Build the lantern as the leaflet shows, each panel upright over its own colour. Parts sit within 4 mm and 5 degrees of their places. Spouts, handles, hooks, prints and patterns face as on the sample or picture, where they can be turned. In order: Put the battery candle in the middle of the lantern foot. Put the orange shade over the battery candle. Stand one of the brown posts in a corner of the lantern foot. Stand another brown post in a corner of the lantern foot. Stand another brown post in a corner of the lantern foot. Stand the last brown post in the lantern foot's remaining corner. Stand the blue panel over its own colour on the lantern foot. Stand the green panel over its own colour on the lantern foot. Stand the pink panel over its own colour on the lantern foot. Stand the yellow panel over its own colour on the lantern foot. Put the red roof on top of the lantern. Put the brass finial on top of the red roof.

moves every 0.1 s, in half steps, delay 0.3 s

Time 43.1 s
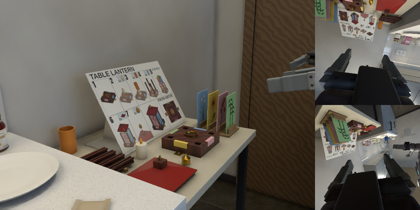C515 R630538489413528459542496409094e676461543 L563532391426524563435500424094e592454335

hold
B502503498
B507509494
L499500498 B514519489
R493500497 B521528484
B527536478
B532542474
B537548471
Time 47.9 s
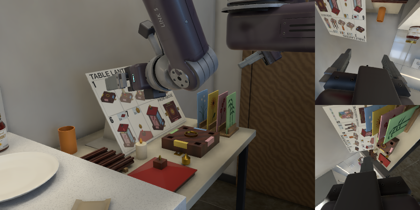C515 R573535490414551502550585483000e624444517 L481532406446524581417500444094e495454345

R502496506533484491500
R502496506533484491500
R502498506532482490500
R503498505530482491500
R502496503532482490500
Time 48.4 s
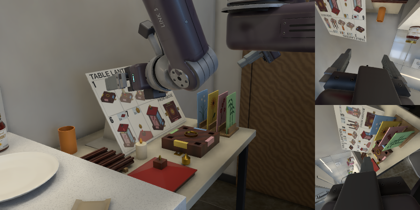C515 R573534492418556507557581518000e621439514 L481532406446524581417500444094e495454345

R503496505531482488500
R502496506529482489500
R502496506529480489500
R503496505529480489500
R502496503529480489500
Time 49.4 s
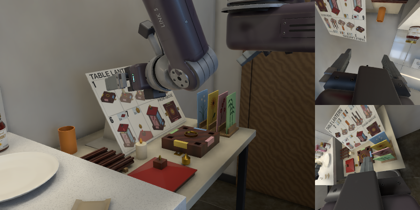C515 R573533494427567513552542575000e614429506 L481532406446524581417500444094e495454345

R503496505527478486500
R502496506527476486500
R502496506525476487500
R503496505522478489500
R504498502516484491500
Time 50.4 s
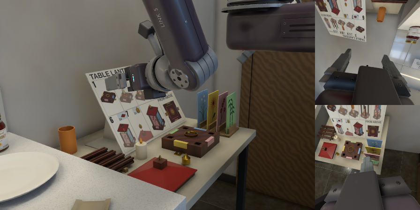C515 R574531496435574517526500597000e609421498 L481532406446524581417500444094e495454345

hold
R503500500
hold
R503498500
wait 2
L500502500496500505466
L497506502491502509500
L493514505486504515500
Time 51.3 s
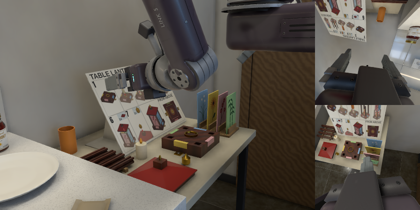C515 R574531496435574517526500596000e609421498 L481532406446524581417500444094e495454345

L490520507478506521500
L489524505474508526500
L487526506472508527500
L487526506474508526500
L489526505473508524500
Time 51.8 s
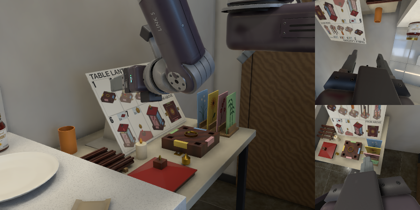C515 R574531496435574517526500596000e609421498 L479535407445527579416482448060e493456348

L489526505471510525500
L490524507472510527500
L491524509472510527500
L494524509473510524500
L498526511473512524500
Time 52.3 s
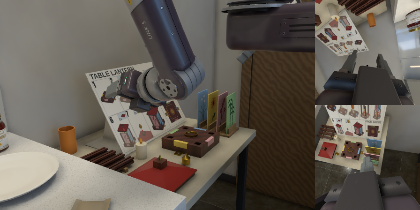C515 R574531496435574517526500596000e609421498 L475543409445533577421451464060e490459354

L502524513473512524500
L503524515473512524500
L503524515473512524500
L506524515472512522500
L505524514472514522500
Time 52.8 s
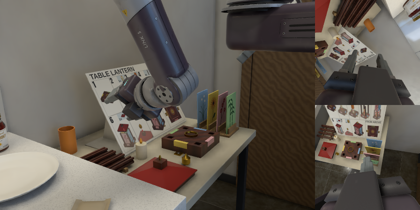C515 R574531497435574517526500596000e609421498 L474549412444539573433427487060e488463362

L503524515472514522500
L503524515472514522500
L509524516472516522500
L510522515473516521500
L510520515473516521500
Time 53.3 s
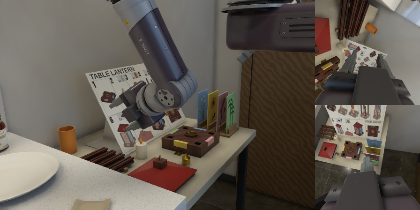C515 R574531497435574517526500596000e609421498 L474556416444545569450415515060e487466371

L512520516473516521500
L512522516473518521500
L512522516472518520500
L512520516472518520500
L512520516473518521500
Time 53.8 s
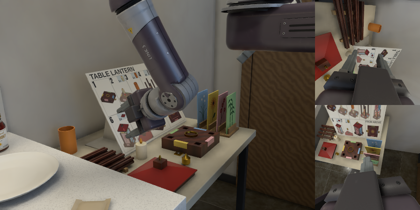C515 R574531497435574517526500596000e609421498 L476563421444550566472414543060e487470380

L512520516473518521500
L513520515472518520500
L513520515472520520500
L513518515474520518500
L516516516474520518500
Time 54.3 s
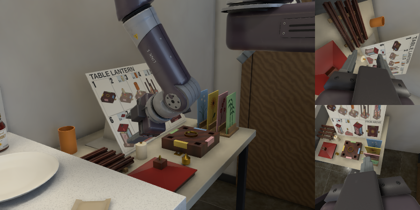C515 R574531497435574517526500596000e609421498 L479569426445556562498425566060e489473392

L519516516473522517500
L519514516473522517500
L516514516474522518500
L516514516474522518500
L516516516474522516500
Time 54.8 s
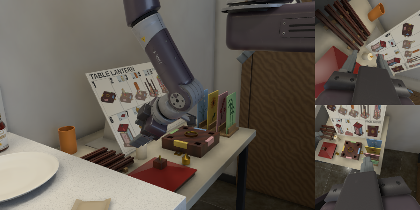C515 R574531497435574517526500596000e609421498 L483574431446562558523445580060e492474405

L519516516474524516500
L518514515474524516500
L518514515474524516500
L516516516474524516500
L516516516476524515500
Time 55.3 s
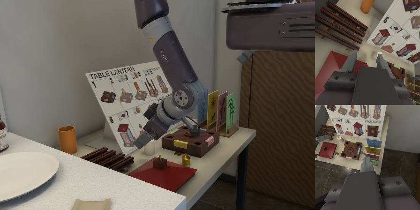C515 R574531497435574517526500596000e609421498 L487578436448567553548471583060e498476417

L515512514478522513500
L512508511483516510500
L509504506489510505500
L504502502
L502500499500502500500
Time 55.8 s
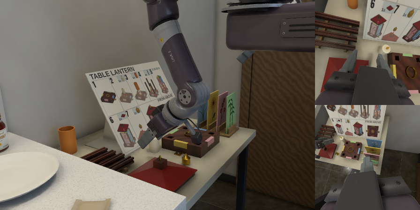C515 R574531497435574517526500596000e609421498 L491583440449571549567496574060e505477427

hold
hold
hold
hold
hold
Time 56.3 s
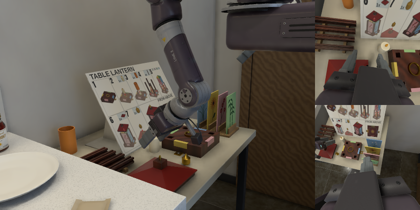C515 R574531497435574517526500596000e609421498 L491583441450572548569500572060e505477427

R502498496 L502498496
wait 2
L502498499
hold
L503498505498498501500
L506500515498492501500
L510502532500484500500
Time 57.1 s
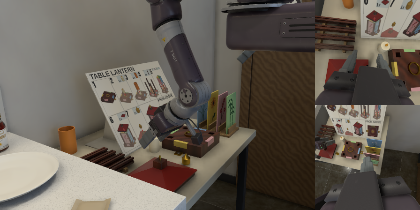C515 R574531497435574517526500596000e609421498 L492583441450572549569500572060e505477427

L516506550500476503500
L519506565500470503500
L524506572500466503500
L515514563500470500500
L500524552500478500500
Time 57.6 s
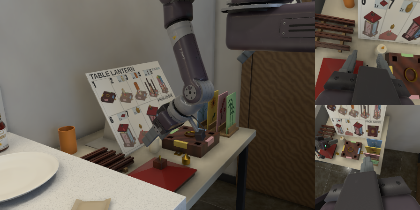C515 R574531496435574517526500596000e609421498 L494584450443572541559501581060e523477442

L482532537500488500500
L470536524
L466534514
L473526507500500500500
L483518504
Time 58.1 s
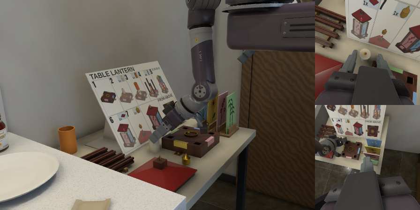C515 R574531497435574517526501596000e609421498 L495590465436571529541500591060e531482449

L488510504
L493504500
L497500500
hold
L500500497500500500466
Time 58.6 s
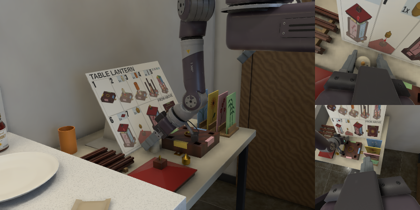C515 R574531497435574517526501596000e610421498 L489596467436571529541501591060e527487448

hold
hold
hold
L502496499
L502488499
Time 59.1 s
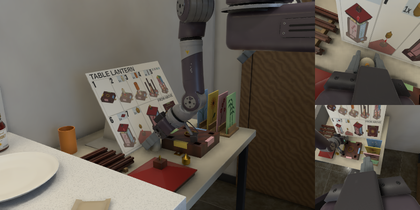C515 R574531497435574517526501596000e610421498 L488597467436571529541501591039e527487448

L499478498
L498460497502504499500
L498444494502510499500
L497432492500520500500
L500430490500528500500
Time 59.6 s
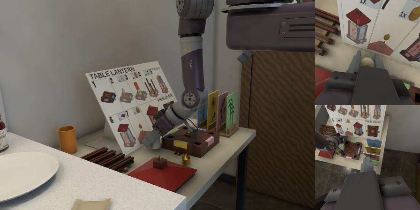C515 R574531497435574517526501596000e610421498 L488592467437571530542500591039e526482448

L513434494500534500500
L529444499500538500500
L549460507503538500500
L565476513503538500500
L576492517500540500500
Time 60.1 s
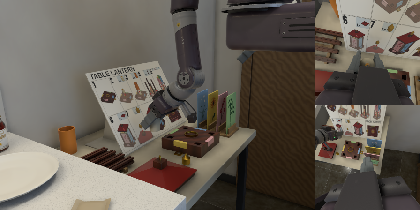C515 R574531496435574517526501596000e610421498 L491575466446572545564501576039e521465444

L580504520500540500500
L580514520502540499500
L577520519502540499500
L576524517500538497500
L570524516500534497500
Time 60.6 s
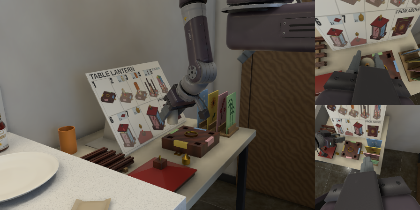C515 R574531497435574517526501596000e609421498 L510574470464571561587501550039e528465445

L552518512500526500500
L535510507500518500500
L517504503
hold
L500500497500502500500
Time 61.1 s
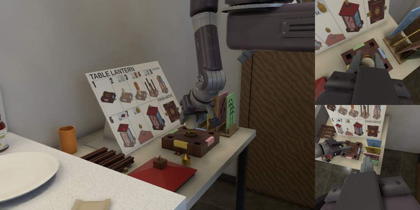C515 R574531497435574517526501596000e609421498 L526579475482571568597501526039e534471446

L500498497
hold
hold
L500504503503502500500
L498510511504504502500
L496514515505506504500
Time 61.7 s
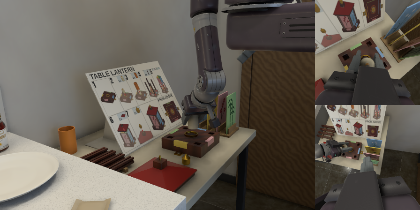C515 R574531497435574517526501596000e609421498 L526579475483571568597500524039e534471446

L494518516505506504500
L497518510504504502500
L500516503
L500514497
L500512497
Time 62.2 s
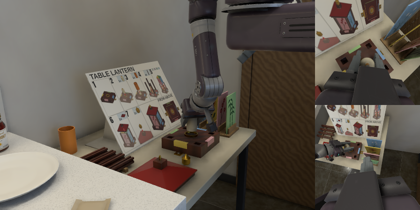C515 R574531497435574517526501596000e609421498 L525583479484568571598502520039e532477446

L500510497
L502512499
L500504500
hold
hold
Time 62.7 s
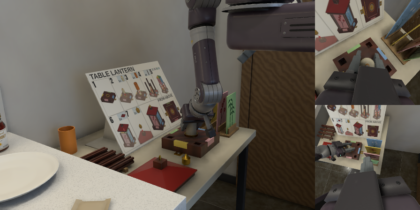C515 R574531496435574517526500596000e609421498 L525587479484568571598502520039e532480446

L500502497501500502521
hold
hold
hold
L500496497
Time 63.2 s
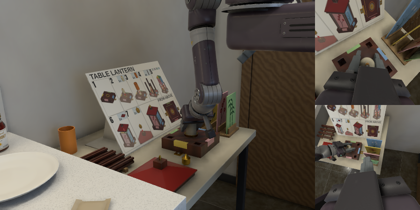C515 R574531497435574517526501596000e609421498 L525587479484568571598503520060e532480446

L501490492
L503484483
L505472472
L502460462502498499522
L490456451
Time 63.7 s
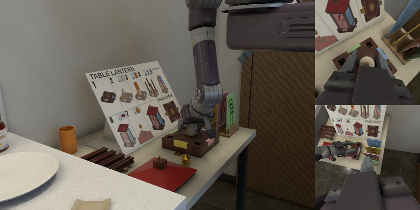C515 R574531497435574517526501596000e609421498 L526586477484568571598503520060e533479446

L475452444503496500500
L455454439506494501500
L437454435506492501500
L426458437506492501500
L421462443506490501500
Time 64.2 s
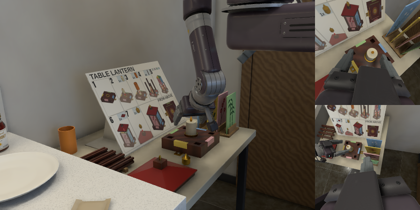C515 R574531497435574517526501597000e610421498 L521574464482567572597502523082e523470440

L413474456506490501500
L404484468506490501500
L396492478506492501500
L394496482506492501500
L392498483506490501500
